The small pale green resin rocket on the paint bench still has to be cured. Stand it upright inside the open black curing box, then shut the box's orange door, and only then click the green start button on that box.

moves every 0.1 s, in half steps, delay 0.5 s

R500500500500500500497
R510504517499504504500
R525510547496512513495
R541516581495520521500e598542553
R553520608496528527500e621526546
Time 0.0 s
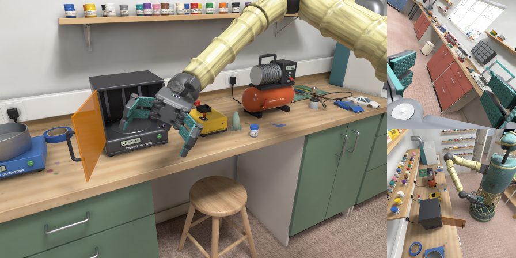C524 R481552359482507402410459513112e577490478

R558522615496532531497e632512536
R560524615498534531494e631510527
R555524608500534526500e620508518
R550520600501532520500e619526516
R545516591502528518497e628558519
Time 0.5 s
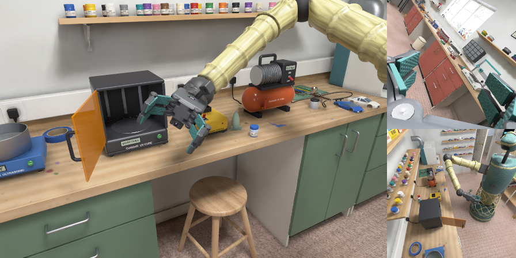C524 R489556375468501405419447527105e596497488

R536514570502522514500
R525512551501516510500
R518508542501514506500
R518508540501512506500e563538500
R522506539501512508500e548512495
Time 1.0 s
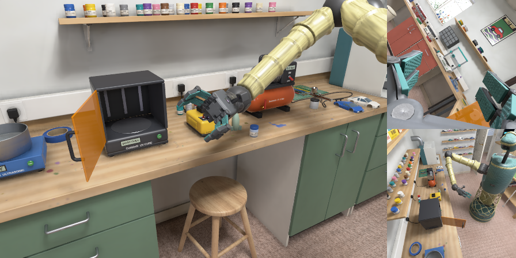C524 R504561404442490419445432548096e631505494

R522508541501514506496e537486491
R522510545501516506500e522456487
R525510551503516504500e505428481
R525510553503516504500e493412479
R528510557503518504497e483408476
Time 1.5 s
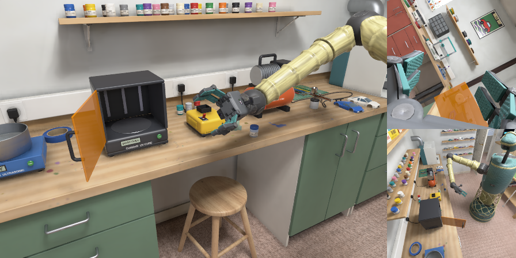C524 R510564417432486428458427554096e650518495

R536516574502522502500e474396469
R545518591502526500497e467388462
R550520602501528494500e468396458
R553520610500528488500e472404457
R558522613498528482497e439400452
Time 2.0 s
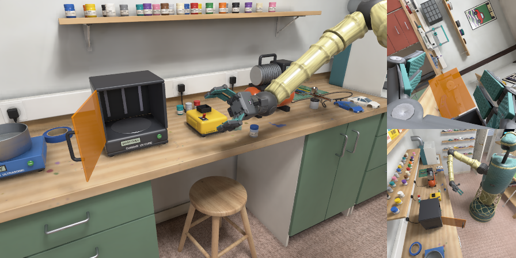C524 R517567431423484439469425558089e651499490

R558524611491526477500e394398448
R553526610484526474497e360414449
R554528614476526471500e375442459
R556530617467528468496e428472476
R559534621455530468500e468490490
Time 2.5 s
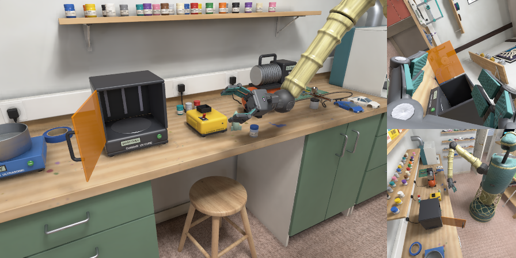C524 R532572459409491460479426564083e641471479

R556538617445530469500e482502500
R549544610437532470497e483512508
R541544593440530474494e484516512
R529532565453522482500e487516512
R515520536470514490500e491510507
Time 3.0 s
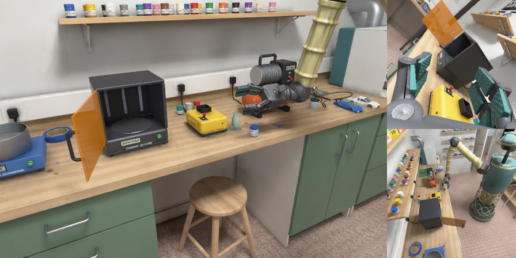C524 R548580491402511483480452585075e618458470

R504508514485508496500e494504503
hold
hold
hold
hold
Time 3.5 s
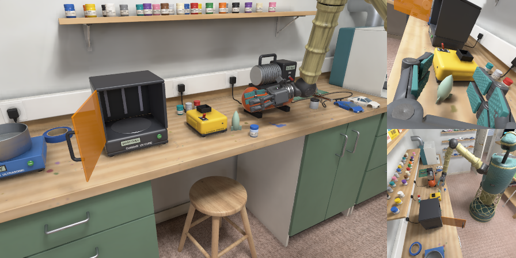C524 R557589512403525495495498600069e615462473

R490522503502492498492
R478546505501484496482
R462564505499482496500
R452568503499482496500e473562536
R449554497501488496500
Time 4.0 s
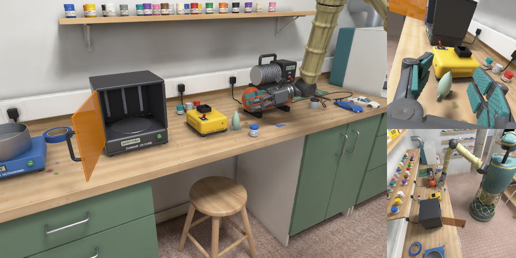C524 R557590513403526496496500600069e614462473

R450536491502496498497
R464518489
R481506491
R491502493
R495500495500500500480
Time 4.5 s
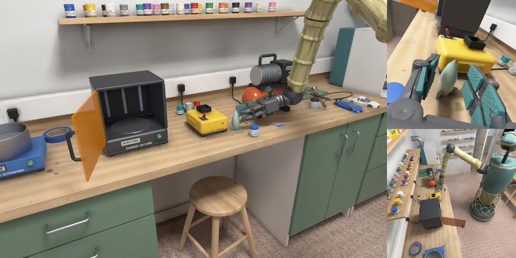C524 R547605514406529482482500598051e609476481

hold
R498500498
hold
hold
R502500502500500500496
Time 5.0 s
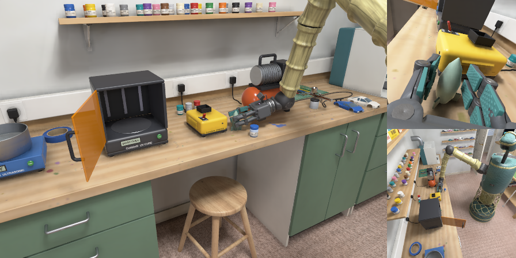C524 R542608512406529482481500598037e608478482

hold
R502496500
R504478497500502498500
R508454497500506498500
R517432492502510498500e496432458
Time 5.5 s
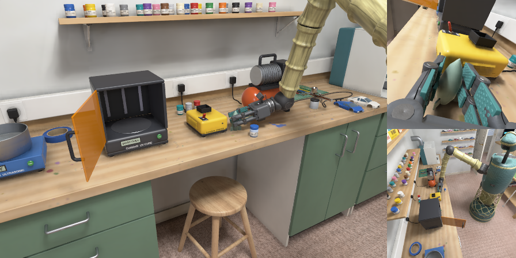C524 R542608512406529482481500598032e608478482

R522416483501512496500e496418444
R505410465502510498500e498416440
R484414446e496428442
R455436434501494504500e490456459
R430462431499486506500e483484480
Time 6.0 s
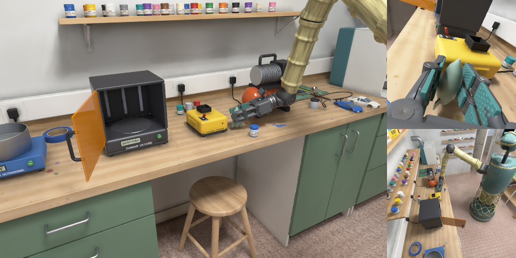C524 R544600512406530486486500599032e608470477

R416484435499486506500e477500495
R415498441499488504500e471504498
R415504441499488504500e465508497
R412500435499488504500e459508496
R408500434500488502500
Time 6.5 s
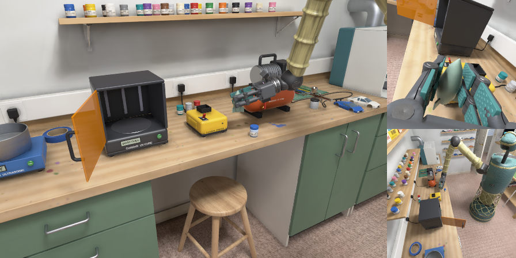C524 R536581498405530487486499599032e605452463

R408502434500488502500
R411506438500488500500e449514495
R412508443498490500500e444514489
R409508442498490502500e442516488
R411506438500490502500e442518488
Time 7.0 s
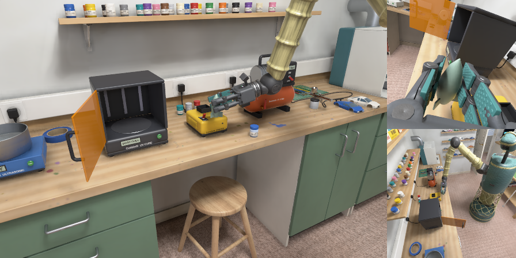C524 R513581481406526476475500597032e595454461

R411506440500490502500e442516486
R418508445500490500500e444518486
R434506459500492500500e454514486
R456502472e468510490
R480500485
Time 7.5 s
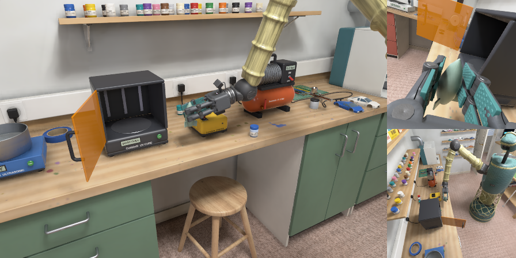C524 R488583465409525466465500594032e580458459

R495500495
hold
hold
Re519506518
Re551518546
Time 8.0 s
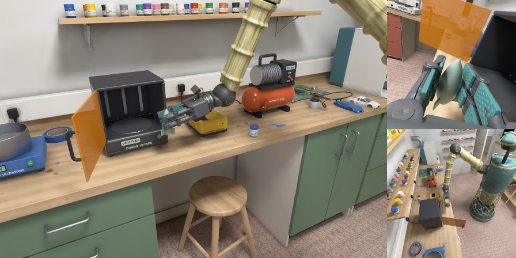C524 R473585454411524461460500592032e570461455

Re575528562
Re584536567
R500498500500498500500e582542566
Re579546562
Re579552558
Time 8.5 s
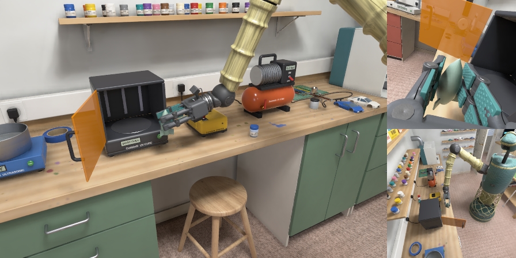C524 R473585454411524462460500592032e575462460

Re576556554
Re573560549
R500498498e569564545
Re564568542
Re562568538
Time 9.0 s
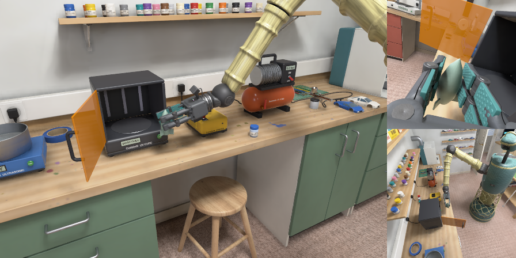C524 R473585454411524461460500592032e596474477

R502498500e553568531
Re550566527
Re548564524
Re539562519
Re534556515
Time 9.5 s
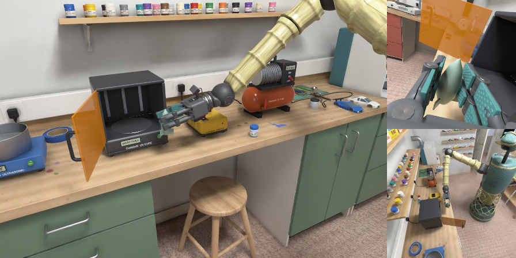C524 R473585454411525461460500592032e614492489

Re528550512
Re526548511
Re523544509
Re521538507
Re519532505
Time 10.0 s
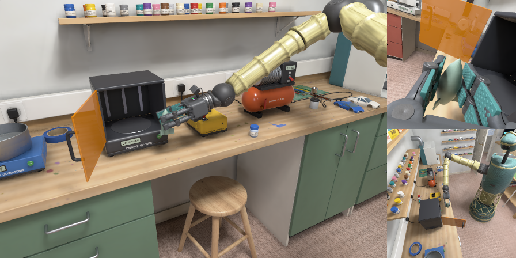C524 R473585454411525461460500592032e626509495

R500498500e515532504
Re515532504
hold
Re512524502
hold
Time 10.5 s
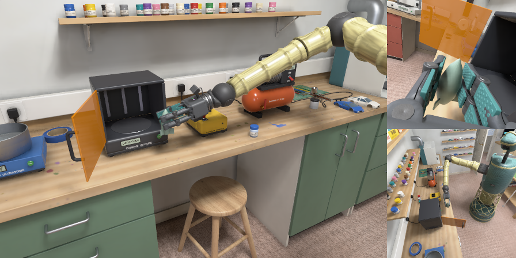C524 R473585454411524461460500592032e632520498

R502500500e508524501
Re512524502
hold
Re506518501
hold
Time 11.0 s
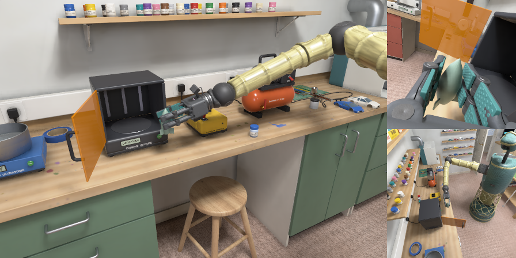C524 R473585454411524461460500591032e634527498

Re508518501
hold
Re506520501
hold
hold
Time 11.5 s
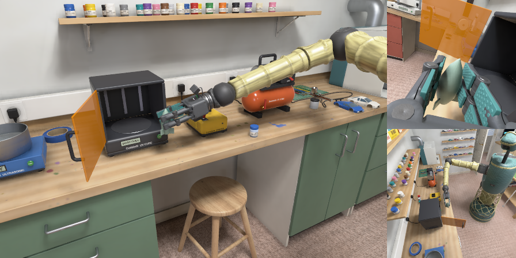C524 R473585454411524461460501591032e636532499

hold
R500500498502502500500
R495500497503508495500
R489500495505516489500
R485502496504520485500
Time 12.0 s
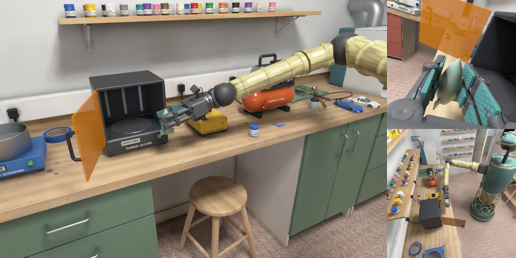C524 R473585455411524461460501591032e637535499

R485502496504524483500
R485502496506528483500e465454497
R481502496504532483500e461464497
R479502495502534488500e455480498
R477502493501536492500
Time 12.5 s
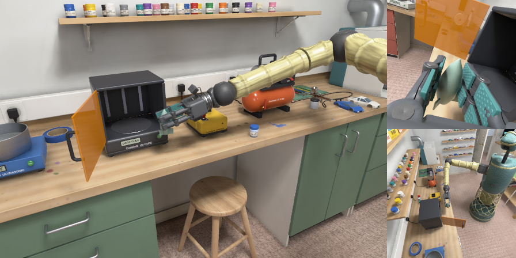C524 R471585454410531470469500595032e635530499

R477502495499538496500
R477502495500538500500
R479502495501538504500
R477502493501538506500
R477502493503538508500
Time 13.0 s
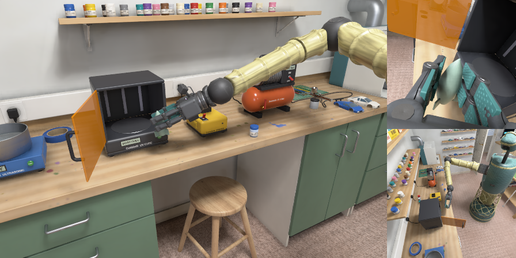C524 R466586454410543498498500600032e624522498

R477502493503538508500
R479502493503536508500
R479502493505536507500
R479502495505538507500
R477502495505538507500
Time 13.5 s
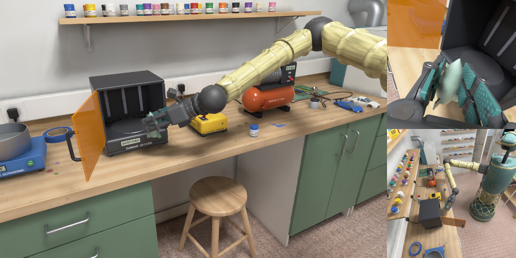C524 R460587453413540530533500595032e606521496

R481502495505532505500
R487502496505524505500
R494502497503514504500
R496500499
hold
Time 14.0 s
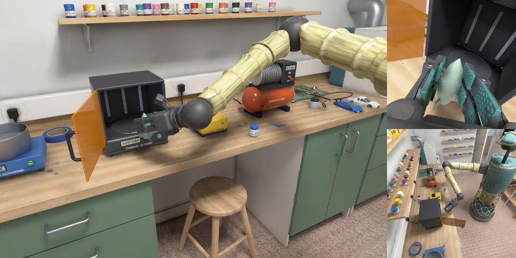C524 R455587452426532559562500578032e582521490

hold
hold
R487500522
R473502550
R462502576
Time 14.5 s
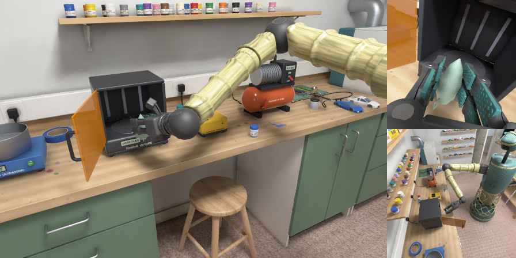C524 R453587451433529568571500570032e573521486

R456502591
R454502593
R456502589
R464504574
R475508556
R488512530
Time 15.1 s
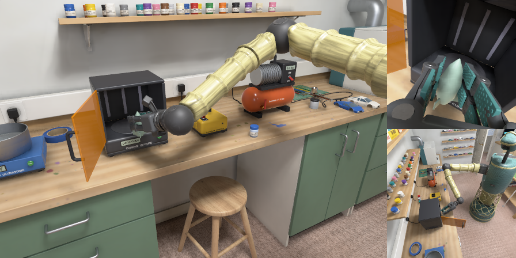C524 R446588463433529568571500570032e576522487

R495514509
R498510500
hold
hold
hold
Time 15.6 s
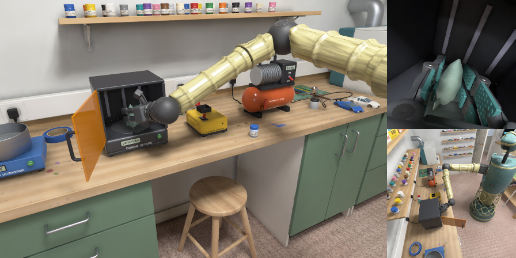C524 R436590483433529568571501570032e576523488

hold
R502500498500500500526
hold
hold
hold
R508496487502500500507
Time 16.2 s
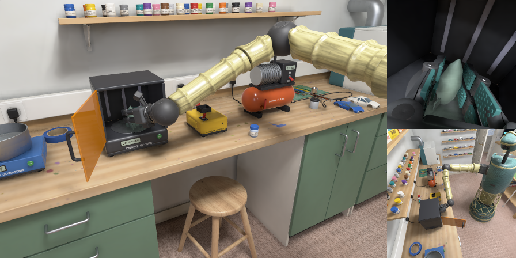C524 R436592484433529568571500570032e576524488

R524496466
R541494444500500500513
R556492426
R561488415500500500511
R558482409500500498500
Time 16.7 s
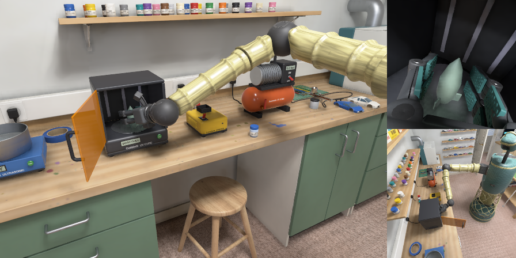C524 R437592483433529568571500570065e576524488

R550470408497502496500
R540456412497502496500
R528456424497500496500
R517466445
R510480468
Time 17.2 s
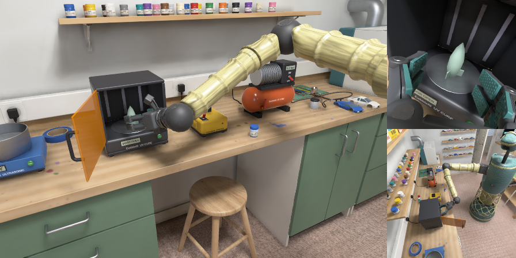C524 R451589463432529568571500571087e579522489

R504492487
hold
hold
hold
hold
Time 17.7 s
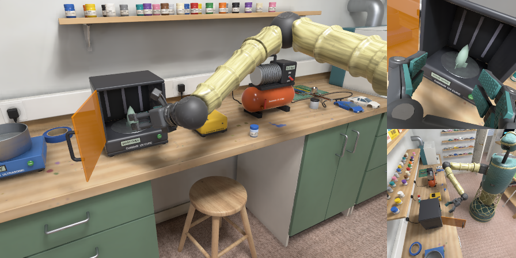C524 R459580447433532567571500571087e577517487

hold
R500498498
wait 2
R500500498
hold
R498496498498502498487
R489478495493504493500
R479456491486506488467
R470434486479508483500
R464422485475508477476
R459416483472510476500
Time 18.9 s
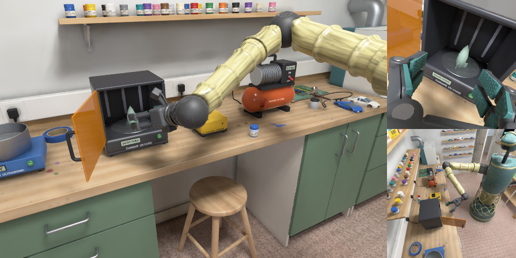C524 R459579446433532567571500570087e576516487

R459418481471512478474
R454422476473514477500e457462466
R449428469473516479485e442470458
R440440460473518481500
R433450451476522485495
